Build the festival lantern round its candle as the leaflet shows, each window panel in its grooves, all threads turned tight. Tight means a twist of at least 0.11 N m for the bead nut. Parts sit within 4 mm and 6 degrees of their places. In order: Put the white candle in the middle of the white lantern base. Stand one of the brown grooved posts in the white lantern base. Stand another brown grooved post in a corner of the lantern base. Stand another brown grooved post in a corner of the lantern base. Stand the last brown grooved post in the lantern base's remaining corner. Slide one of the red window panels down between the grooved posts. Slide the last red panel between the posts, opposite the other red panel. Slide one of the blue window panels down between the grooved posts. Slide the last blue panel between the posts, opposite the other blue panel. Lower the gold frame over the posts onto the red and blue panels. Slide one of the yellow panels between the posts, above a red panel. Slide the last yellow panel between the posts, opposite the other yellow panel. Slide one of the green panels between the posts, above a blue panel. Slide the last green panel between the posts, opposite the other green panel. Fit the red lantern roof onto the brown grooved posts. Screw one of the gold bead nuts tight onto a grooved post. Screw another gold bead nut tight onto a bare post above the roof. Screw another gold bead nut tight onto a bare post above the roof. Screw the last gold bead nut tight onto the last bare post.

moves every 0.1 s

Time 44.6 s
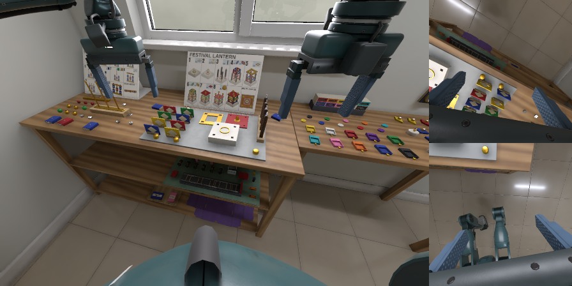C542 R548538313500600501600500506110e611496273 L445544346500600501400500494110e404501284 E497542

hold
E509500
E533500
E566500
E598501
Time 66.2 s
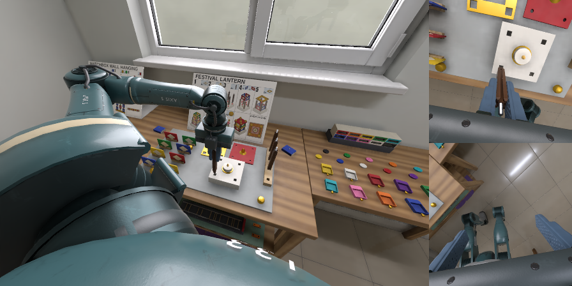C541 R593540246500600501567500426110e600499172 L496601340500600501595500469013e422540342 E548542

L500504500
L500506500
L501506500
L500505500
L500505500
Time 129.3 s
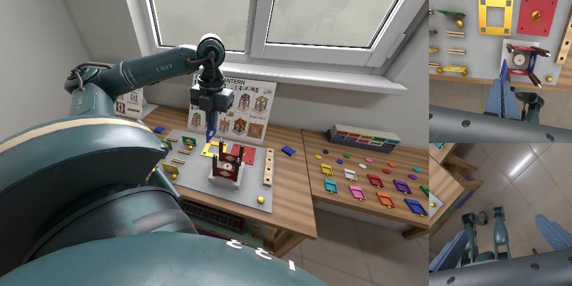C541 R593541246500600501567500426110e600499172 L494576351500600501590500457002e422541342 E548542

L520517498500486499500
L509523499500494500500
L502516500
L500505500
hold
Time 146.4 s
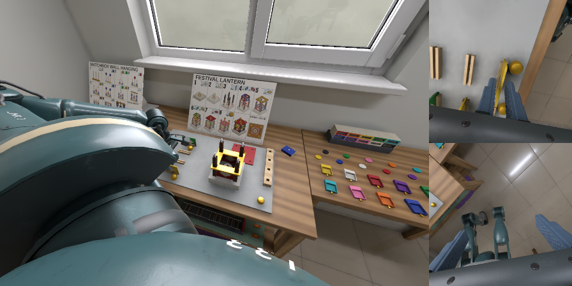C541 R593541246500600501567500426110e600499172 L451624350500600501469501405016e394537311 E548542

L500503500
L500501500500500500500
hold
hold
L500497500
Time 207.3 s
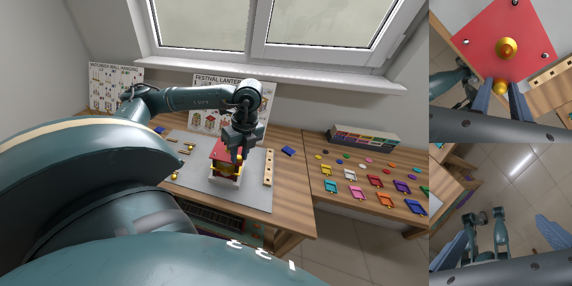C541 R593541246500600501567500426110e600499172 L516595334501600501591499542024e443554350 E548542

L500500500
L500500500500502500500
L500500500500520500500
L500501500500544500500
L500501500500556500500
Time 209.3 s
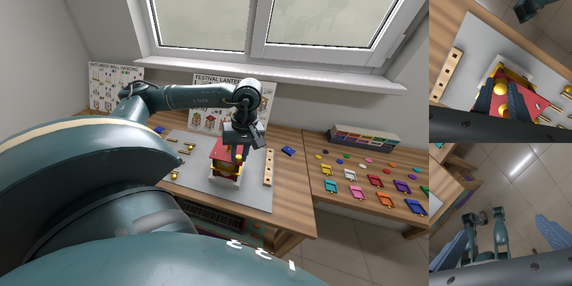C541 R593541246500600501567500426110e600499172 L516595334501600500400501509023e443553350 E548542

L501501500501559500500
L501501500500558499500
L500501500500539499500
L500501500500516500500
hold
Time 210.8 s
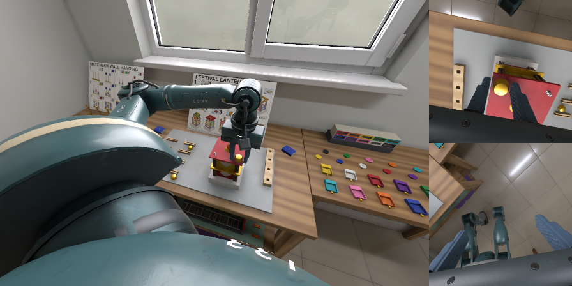C541 R593541246500600501567500426110e600499172 L516595334501600501403501524033e443552350 E548542

L500499500499442500500
L500500500500442500500
L500500500500442500500
L500500500499442500500
L500500500499442500500
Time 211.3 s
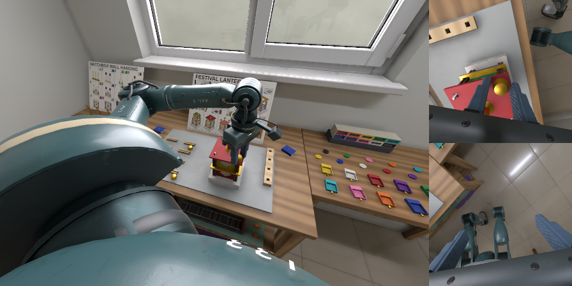C541 R593541246500600501567500426110e600499172 L516595334501600500434501425033e443553350 E548542

L500500500500442500500
L500500499500442500500
L500500499499442500500
L500500500499442500500e499497500
L500500501500442500500
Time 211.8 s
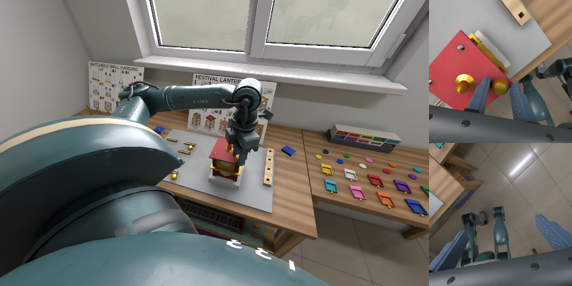C541 R593541246500600501567500426110e600499172 L516595334501600500538500407033e443553350 E548542

L500500500500443500500
L500500499500442500500
L500500500500442500500
L500500500500442500500
L500500500499442500500
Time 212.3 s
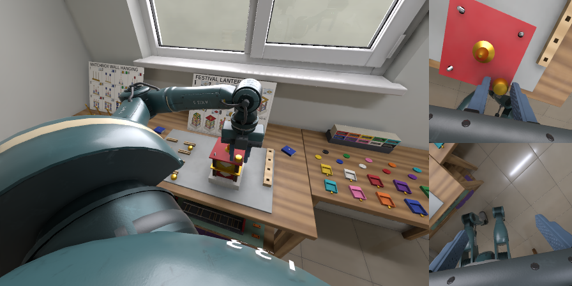C541 R593541246500600501567500426110e600499172 L516595334501600501598499481033e443554350 E548542

L500500500499444500467
L500500501500462500500
L500500500500485500500
L500500500500497500500
L500500500500501500500
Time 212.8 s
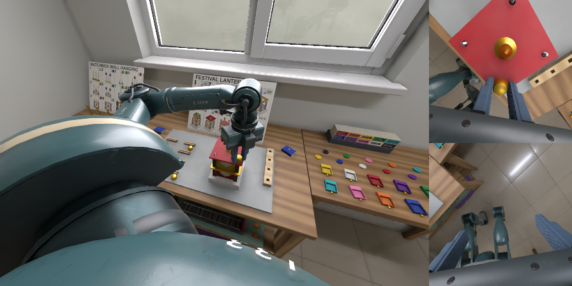C541 R593541246500600501567500426110e600499172 L516595334501600500593499536023e443555350 E548542

L500500500500520500500
L500500500500544500500
L500500500501557500500e499495501
L500500500501559500500
L500500500500559500500
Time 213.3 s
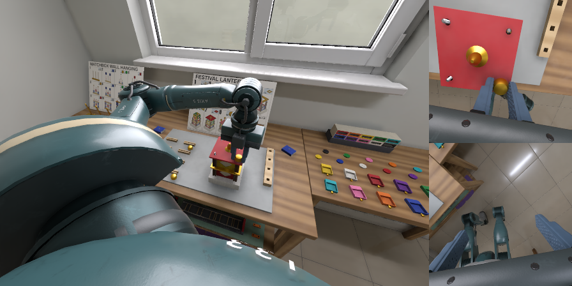C541 R593541246500600501567500426110e600499172 L516595334501600500587500450023e443553350 E548542

L500501500500559500500
L500501500501559500500
L500501500501559500500
L500501500500559500500
L500501500500559500500
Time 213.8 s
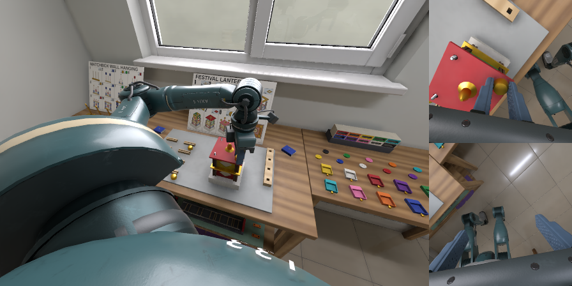C541 R593541246500600501567500426110e600499172 L516595334501600500493500400023e443553350 E548542

L500501500500559500500
L500501500500559500500e500496500
L501501500501559500500
L500501500501559500500
L500501500500559500500
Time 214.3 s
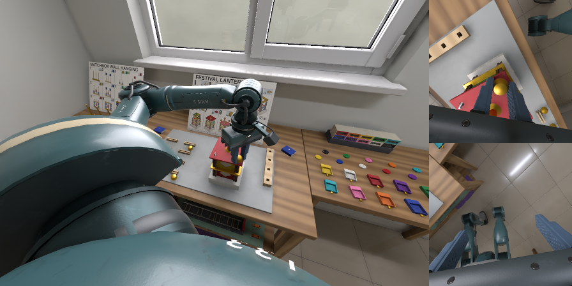C541 R593541246500600501567500426110e600499172 L516595334500600501412501453023e443553350 E548542

L500501501500559500500
L500501501500559500500
L501501500500559499500
L501501500501558499500
L500501500501555500500
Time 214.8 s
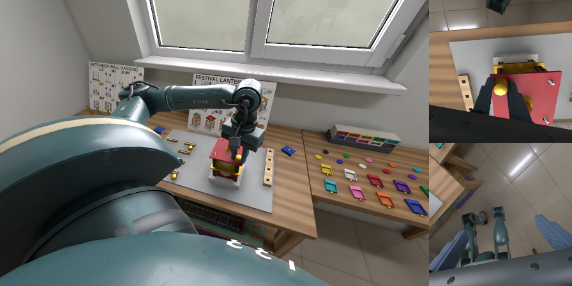C541 R593541246500600501567500426110e600499172 L516595334501600501425500566023e443553350 E548542

L500501500500545500500
L500501500500534500500e500497500
L500501500500520500500
L500501500500508500500
hold
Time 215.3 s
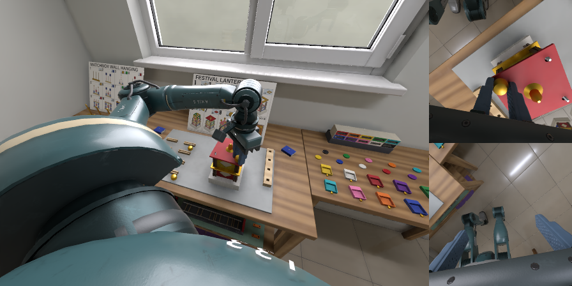C541 R593541246500600501567500426110e600499172 L516596334501600501459500591023e443552350 E548542

hold
L500501500500500500510
hold
hold
hold
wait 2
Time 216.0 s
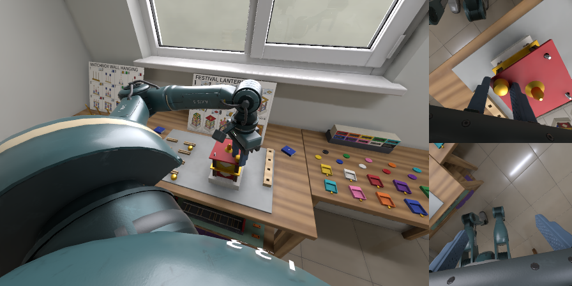C541 R593541246500600501567500426110e600499172 L516596334501600500459500591033e443553350 E548542

L500487500
L500476500
L500479500500498500500
L498488501500495500500
L492494502500485500500
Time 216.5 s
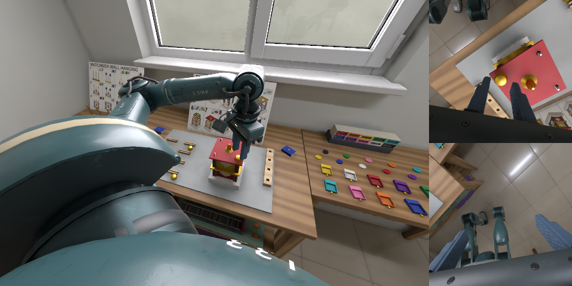C541 R593541246500600501567500426110e600499172 L515588334501600500456500590033e444550350 E548542

L485498502500472500505
L479500502500459500500
L474501503499450500500
L472500504499446500500
L472500504500445500500
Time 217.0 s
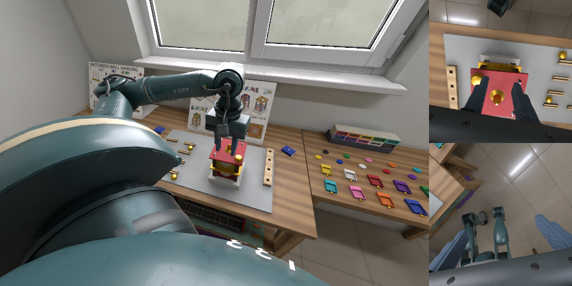C541 R593541246500600501567500426110e600499172 L505587336501600500409501542038e430547346 E548542

L472500503500444500500
L472501503500443500500
L471503504499444500500
L472506504499445500500
L472513504500445500500
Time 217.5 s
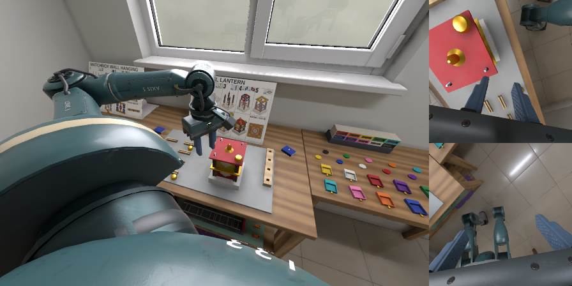C541 R593541246500600501567500426110e600499172 L488589338501600500426501432038e413541335 E548542

L472521503500445500500e474489475
L472527503499444500500
L472530504500444500500
L472531504500445501500
L472531503500444500500e488489481
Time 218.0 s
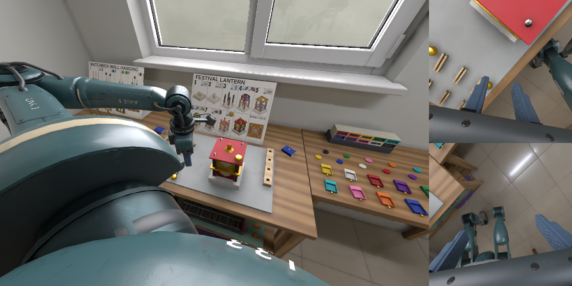C541 R593541246500600501567500426110e600499172 L472603340500600500523500403038e401533322 E548542

L472532503500444500500e489492483
L473531504500445500500e491492486
L474529504500448500500e494494489
L477526503500453500500
L483519502500466500500
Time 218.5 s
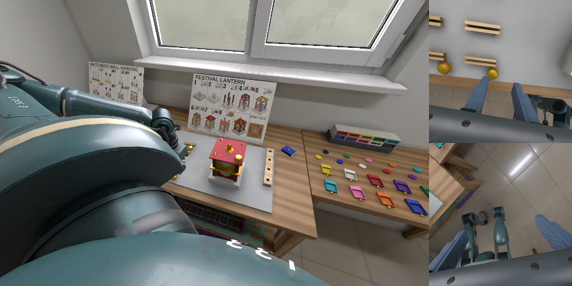C541 R593541246500600501567500426110e600499172 L458620342501600500594499467038e397530315 E548542

L489511501500479500500
L495505501500490501500
hold
hold
hold
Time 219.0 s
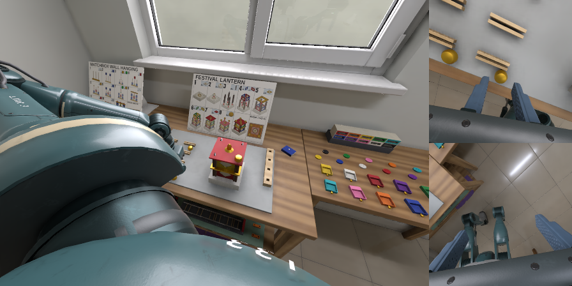C541 R593541246500600501567500426110e600499172 L455623342500600500599500486038e397529315 E548542

L500505500
L501511500
L501517500
L500521500501500499500
L500517500
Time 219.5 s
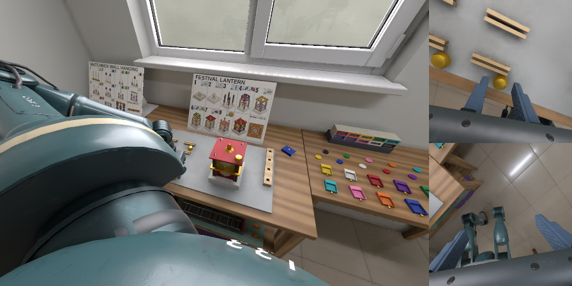C541 R593541246500600501567500426110e600499172 L455630342500600501599500486038e399531318 E548542

L500510500
L500504500
hold
hold
L500501500500500500462
hold
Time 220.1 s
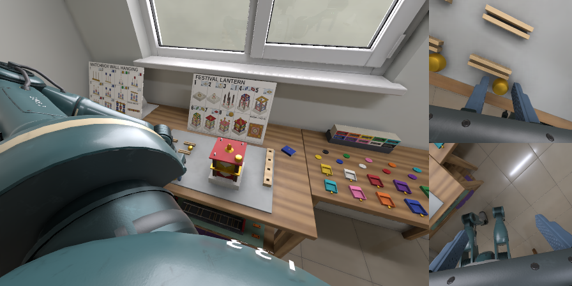C541 R593541246500600501567500426110e600499172 L455633342500600501599500486038e399532320 E548542

hold
hold
hold
hold
L501496500
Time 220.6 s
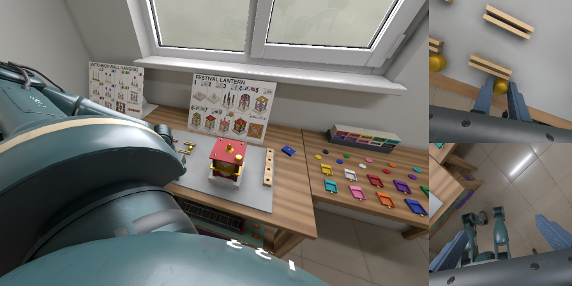C541 R593541246500600501567500426110e600499172 L455633342500600501599500486023e399532320 E548542

L501489500
L501477500
L504467499500498500500e492495485
L513461498500494500500e494501489
L523458498499490500500
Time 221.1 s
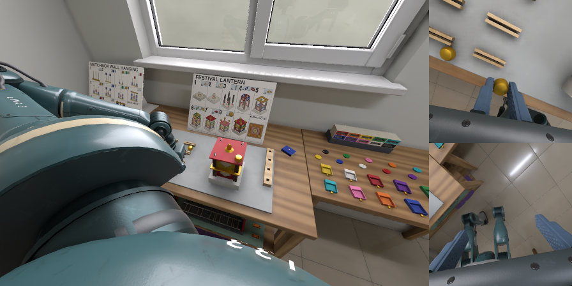C541 R593541246500600501567500426110e600499172 L458619342501600501600499490023e396530314 E548542

L534457497499486500500
L542457496499482500500
L545458496500480500500
L547459495500480500500
L547465495499480500500
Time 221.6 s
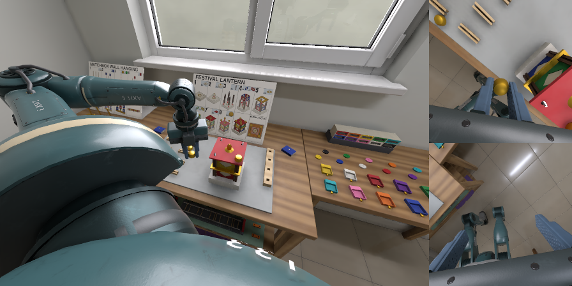C541 R593541246500600501567500426110e600499172 L480595340501600501597499523023e405537328 E548542

L545474496499480500500
L539487496500483500500
L530498497500487500500
L517508498500493500500
L507513499500497499500
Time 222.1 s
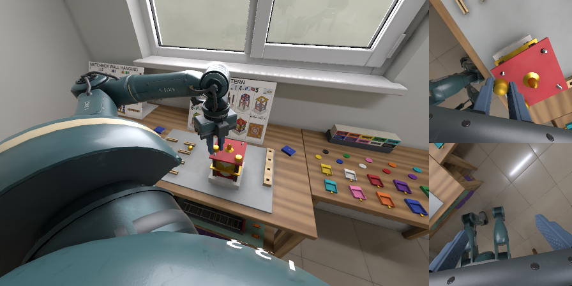C541 R593541246500600501567500426110e600499172 L497589338500600501588499547023e423545342 E548542

L502510500500499499500
hold
hold
hold
L500501502
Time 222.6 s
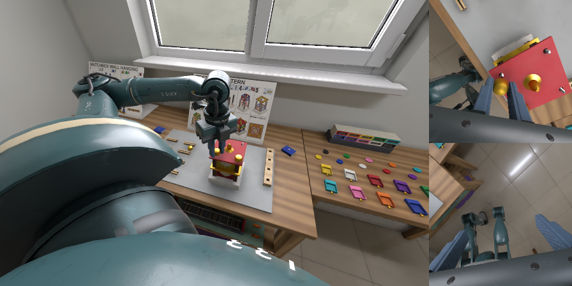C541 R593541246500600501567500426110e600499172 L498592338501600501587499549023e423545342 E548542

L499502504
L497502506
L497502506
L498502503
L500503501500499500500
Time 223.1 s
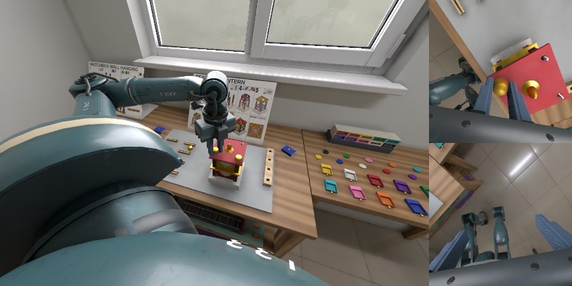C541 R593541246500600501567500426110e600499172 L497593340501600500587499549023e422545342 E548542

L500504500500492500500
L500504500500485500500
L500504500500482500500
L500504500500481500500
L501503500500485500500
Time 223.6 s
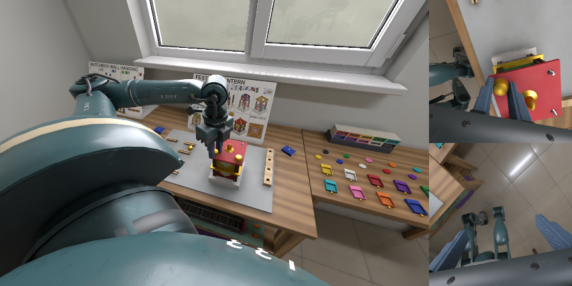C541 R593541246500600501567500426110e600499172 L497595340501600501572499570023e422545342 E548542

L501503500500491500500
hold
L500504500500499499500
hold
hold
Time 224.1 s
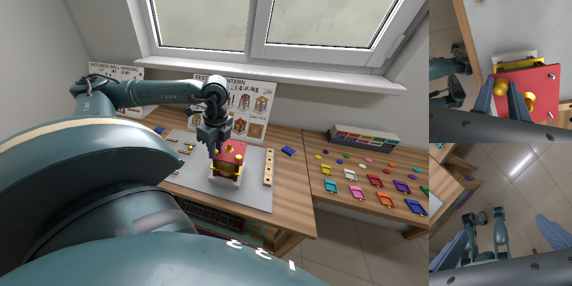C541 R593541246500600501567500426110e600499172 L497595340501600501565499576023e422546342 E548542

L501503500500525500500
L500502500500550500500
L500502500500559500500
L500502500500560500500
L500502500500561500500
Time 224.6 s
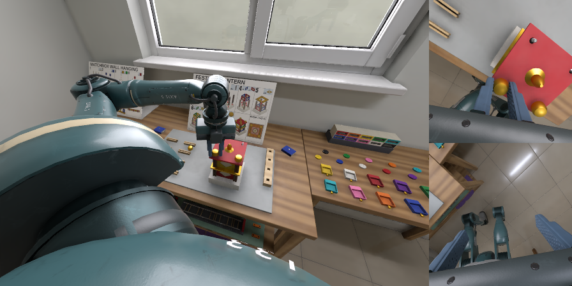C541 R593541246500600501567500426110e600499172 L497595340500600500600500494023e422546342 E548542

L500502501500561499500e498496500
L501502501500560499500
L501502500501560499500
L500502500501560500500
L500502500500561500500
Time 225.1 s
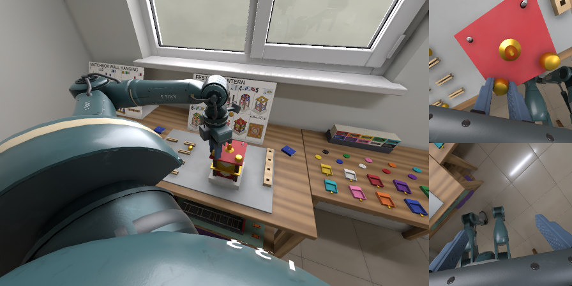C541 R593541246500600501567500426110e600499172 L497595340500600501538500408023e422545342 E548542

L500502501500561500500
L500502501500561499500
L500502500500560499500
L501502500501560500500
L501502501501560500500
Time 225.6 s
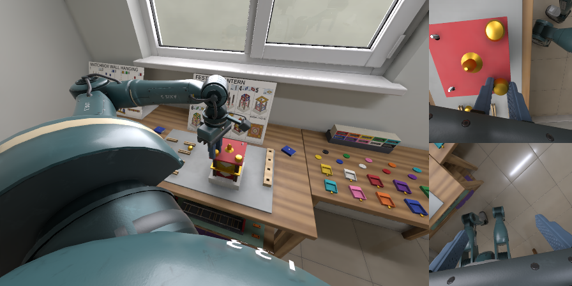C541 R593541246500600501567500426110e600499172 L497595340500600500433500426023e422546342 E548542

L501502501500561500500
L500502501500561499500
L501502500501560499500
L501502500501561499500
L501502500500556500500e499498501
